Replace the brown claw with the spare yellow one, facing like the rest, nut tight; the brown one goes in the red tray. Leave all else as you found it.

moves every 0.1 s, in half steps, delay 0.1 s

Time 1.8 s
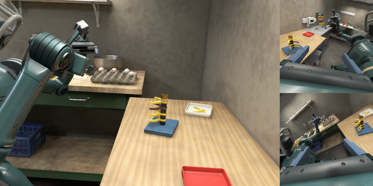C516 R453533430495527596594534495110e416580362 L434541552524523406403503476110e387595601

hold
R500496500 L500496500
R500486500e500486500 L500486500e500486500
R500472500e500472500 L500472500e500472500
R500458500e500460500 L500460500e500460500
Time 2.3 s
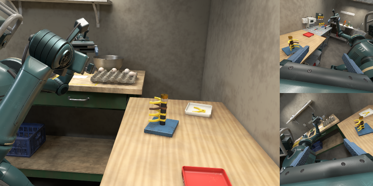C516 R453529430495527596594534495110e417577362 L434538552524523406403503476110e387592601

R500450500e504452501 L500450500e502450502
R500450500e504452501 L500448500e502450502
R500454500e502456502 L500454500e500454502
R500458500e500458500 L500458500e500458500
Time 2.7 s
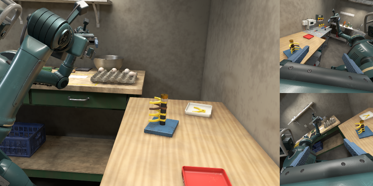C516 R453519429495527596594534495110e417567363 L434527552524523406403503476110e387582601

R500458500e500458500 L500458500e500458500
R500462500e498462498 L500462500e500462498
R500458500e500458500 L500458500e500458500
R500460500e500458500 L500460500e500458500
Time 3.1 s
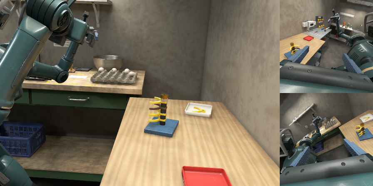C516 R453511429495527596594534495110e417558363 L434519552524523406403503476110e387574601

R500458500e500458500 L500458500e500458500
R500458500e500458500 L500458500e500458500
R500458500e500458500 L500458500e500458500
R500464500e498462498 L500464500e498462498
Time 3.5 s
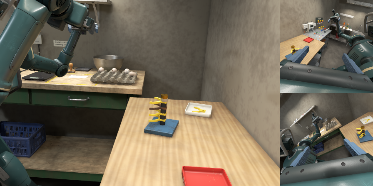C516 R453502429495527596594534495110e417550363 L434510552524523406403503476110e387565601

R500474500e494470497 L500474500e496472497
R500486500e494486497 L500486500
Re498496498
hold
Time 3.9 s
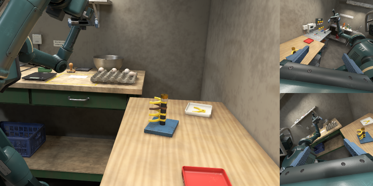C516 R453498429495527596594534495110e416546362 L434507552524523406403503476110e386561601

R500498500
hold
L500500500
B504503498
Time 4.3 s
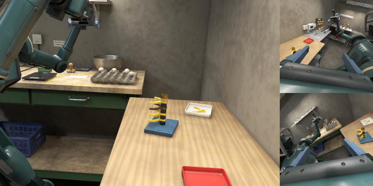C516 R453498429495527596594534495110e416546362 L434506552524523406403503476110e387561601

B513508492
B525515485
B536521479
B544526475
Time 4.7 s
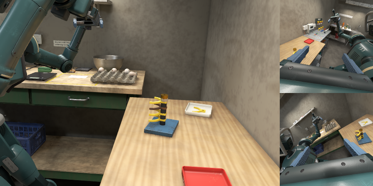C516 R459498431499527596594534492110e421546366 L445506555521523405402503479110e400561605

B550530471
B555533468
B558534466
B557533467
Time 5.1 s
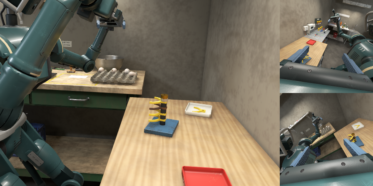C516 R477498436507527596593534483110e432546374 L474507560512523403401503488110e433561615

B554531468
B548528471
B541525475
B531519482
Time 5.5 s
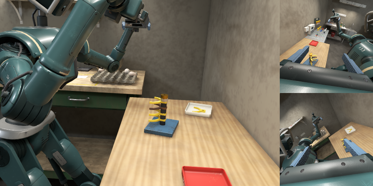C516 R494498439515527595591534476110e443546380 L501507563503523403400502497110e465561620

B521512488
B510506494
hold
hold
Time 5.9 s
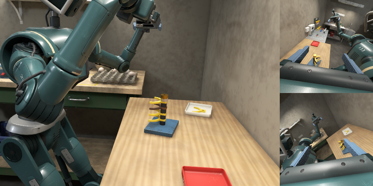C516 R498498439517527595590534474110e447546382 L508507563501523403400502499110e474561621

hold
hold
hold
hold
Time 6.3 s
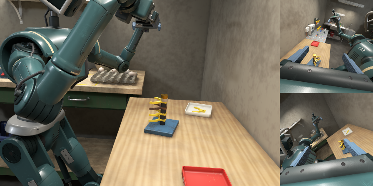C516 R498498439517527595590534474110e446546382 L508506563501523403400503499110e473561621

R520524513492506519470 L520526501509494505470
R542550529485514542500 L547554504516488512500
R562574544478522561500 L570580507523482519500
R570588555475530572500 L582596507529478522500
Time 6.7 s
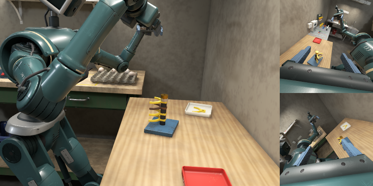C516 R505507444517540590576553462088e450543383 L516516563506532406400495492090e472561622

R571594563472538574500 L590602508531474522500
R569594565469544573500 L590602508531470522500
R564592570469550569500 L590600508529468520500
R556590573468554565500 L590600506529468520500
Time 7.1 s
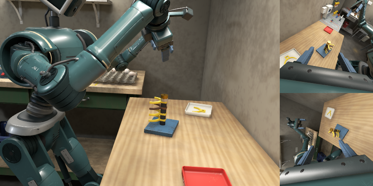C516 R519527458514566574526569433080e460538390 L535537565517554418406483470080e472559623

R551584576468558561500 L590596506527468519500
R545582579467562557500 L590594506526466517500e531506474
R537578584466566551500 L588594506526464515500
R530576587466570545500 L587592502526462513500
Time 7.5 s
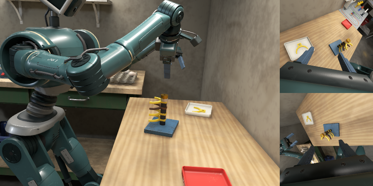C516 R528544475509586549467549419080e473532404 L553558567526571435419479445080e478560618

R522572590465572539500 L587588502526462513500
R514570591464576535500 L587586500526460511500
R507568594462578529500 L587584500525460509500
R500560593463576523500 L583580499523460507500
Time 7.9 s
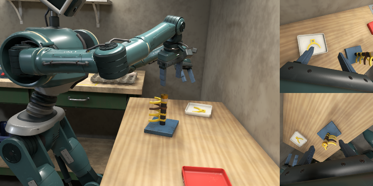C516 R531559494504598520420515442080e484526426 L571577568534584458439485422080e486560610

R493548582468564514500 L582578497523458505500
R490536562475550507500 L578576496522460501500
R493520535486530504500 L568562493518466500500
R498508512494512501500 L552546493514472500500
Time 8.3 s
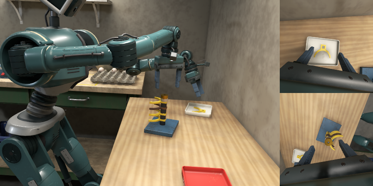C516 R530567507500600500404500473080e487524446 L586592567539590481462496407080e494561597

L529524494508484499500
L512508496
L504498499500498498500
L502498498
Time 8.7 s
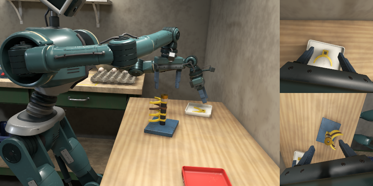C516 R530567507500600500403500474080e487524446 L590596567540591487469500405080e497560593

R500500500
hold
hold
R498502500500512500466
R494506501500526500500
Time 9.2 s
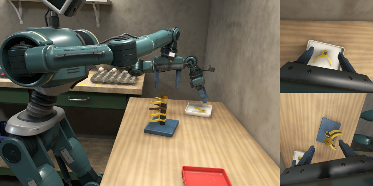C516 R530567507500600500403500475080e487524446 L590596567540591487470500405080e497560593

R492510501500532500500
R492516501500532500500
R496528499500528500500
R496538499500522502500
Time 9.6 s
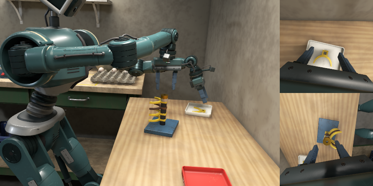C516 R528570508500600500400500497047e487526445 L590596567540591487470500405080e497560593

R498540500
R500532500
R500518500
hold
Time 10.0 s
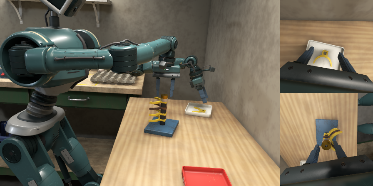C516 R528577508499600500400499504046e488529444 L590596567540591487470500405080e497560593

hold
R500500500500500498460
R500500500500500498460
R500500500500500500460
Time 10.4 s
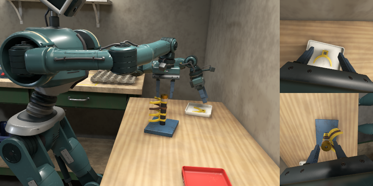C516 R528577508500600500400500504036e488529444 L590596567540591487470500405080e497560593

hold
R500500500500494500500
R500500500500456500500
R500500500500412500500
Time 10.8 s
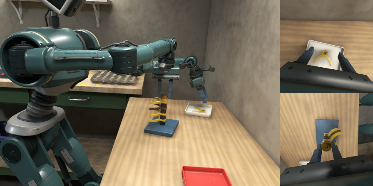C516 R528577508500600500400500500030e488529444 L590596567540591487470500405080e497560593

R500500500500390500500
R500500500500388500500
R500500500498388500500
R500500500498388500500
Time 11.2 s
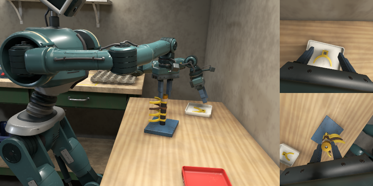C516 R528577508500600500428500431030e488529444 L590596567540591487470500405080e497560593

R500500500498386500500
R500500500498388500500
R500500500498388498500
R500500500500388498500
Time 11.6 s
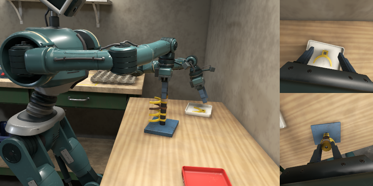C516 R528577508500600500501500400030e488529444 L590596567540591487470500405080e497560593

R500500500498386498500
R500500500498386498500
R500500502498386500500
R500500502498386498500
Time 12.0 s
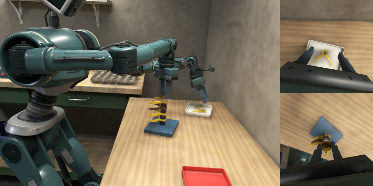C516 R528577508500600500573500432030e488529444 L590596567540591487470500405080e497560593

R500500502500388498500
R500500502500386498500
R500500502500388498500
R500500502500386498500
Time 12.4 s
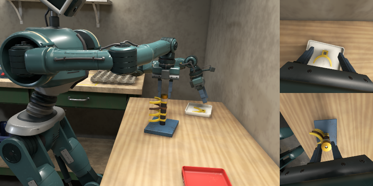C516 R528577508500600500600500506030e488529444 L590596567540591487470500405080e497560593

R500500502500388498500
R500500502500386498500
R500500502500388498500
R500500502500386498500
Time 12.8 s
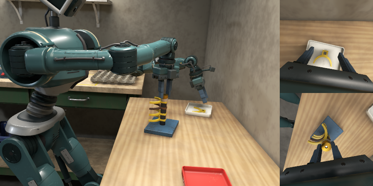C516 R528577508500600500565500576030e488529444 L590596567540591487470500405080e497560593

R500498500500388498500
R500496500500386498500
R500494500500388498500
R500494500500396498500
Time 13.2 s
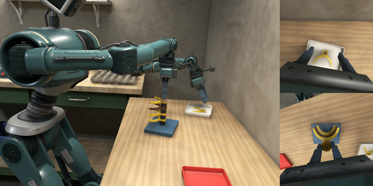C516 R528577508500600500489500599030e488529444 L590596567540591487470500405080e497560593

R500494500500432498500
hold
hold
hold
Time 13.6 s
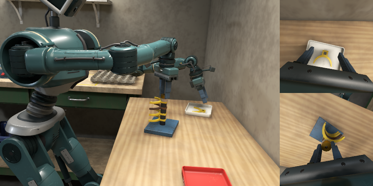C516 R528577508500600500451500587030e488529444 L590596567540591487470500405080e497560593

R500494500500500498510
R500494500500500498508
hold
R500502500
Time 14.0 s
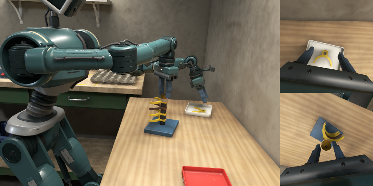C516 R528576508500600500451500587038e488529444 L590595567540591487470500405080e497560593

R500502500500524500500
R500502500500566502500
R500502500500600502500
R500500500500612500500
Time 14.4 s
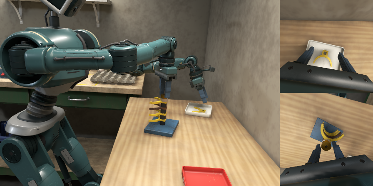C516 R528576508500600500480500598038e488529444 L590596567540591487470500405080e497560593

R500500500502612500500
R500500500502610500500
R500502500500612500500e500506502
R498502500500612500500
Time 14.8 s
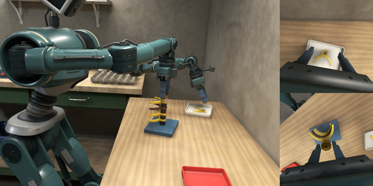C516 R528576508500600500556500583038e488529444 L590596567540591487470500405080e497560593

R498502500502612500500
R500498500502612500500
R500500500502612502500
R500500500500612502500
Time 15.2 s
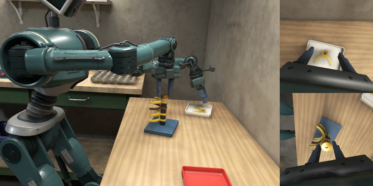C516 R528576508500600500599500516038e488529444 L590596567540591487470500405080e497560593

R500502500500612500500
R500500500500612500500
R500500500500612500500
R502500500500612500500
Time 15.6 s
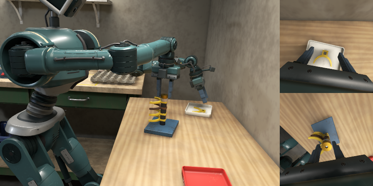C516 R528577508500600500580500440038e488529444 L590596567540591487470500405080e497560593

R500502500500612500500
R500500500502612500500e499506496
R500500500502612500500
R500502500500612500500
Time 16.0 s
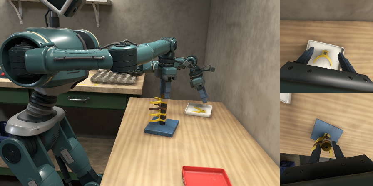C516 R528577508500600500513500401038e488529444 L590596567540591487470500405080e497560593

R500500500500612500500
R500500500500612500500
R500500500502612500500
R500502500502612500500
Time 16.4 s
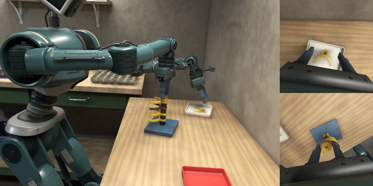C516 R528577508500600500437500422038e488529444 L590596567540591487470500405080e497560593

R500500500500612502500
R500500500500614502500
R500500500500588500500
R500500500500544500500
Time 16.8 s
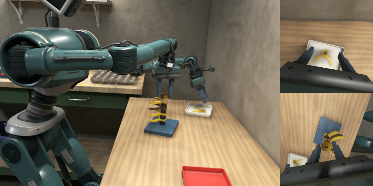C516 R528577508500600500400500490038e488529444 L590596567540591487470500405080e497560593

R500500500
hold
R500500500500500500500
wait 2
R500500500500500500462
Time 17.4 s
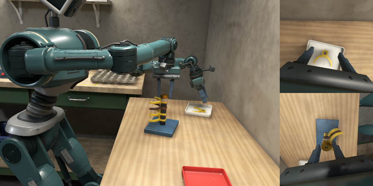C516 R528577508500600500400500501038e488529444 L590596567540591487470500405080e497560593

hold
hold
hold
R500500500500476500500
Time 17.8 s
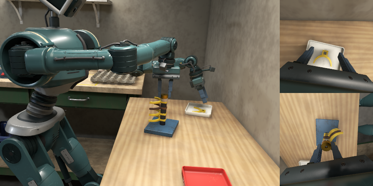C516 R528577508500600500400500502030e488529444 L590596567540591487470500405080e497560593

R500500500500432500500
R500500500500400500500
R500500500500390500500
R500500500500390500500
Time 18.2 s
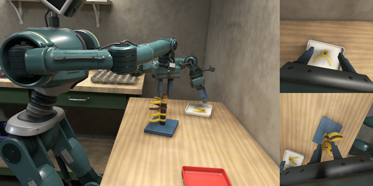C516 R528577508500600500417500444030e488529444 L590596567540591487470500405080e497560593

R500500500500388498500
R500500500500386498500
R500500500500386500500
R500500500500388498500
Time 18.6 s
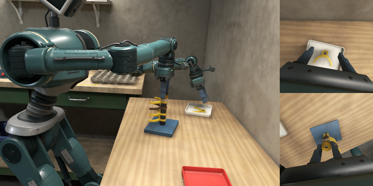C516 R528577508500600500483500401030e488529444 L590596567540591487470500405080e497560593

R500500500500388498500
R500500500498388498500
R500500502498388498500
R500500502498388498500
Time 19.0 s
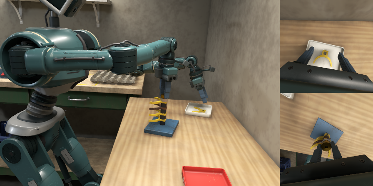C516 R528577508500600500559500419030e488529444 L590596567540591487470500405080e497560593

R500500502498388498500
R500500502498388498500
R500500502500386498500
R500500502500388498500
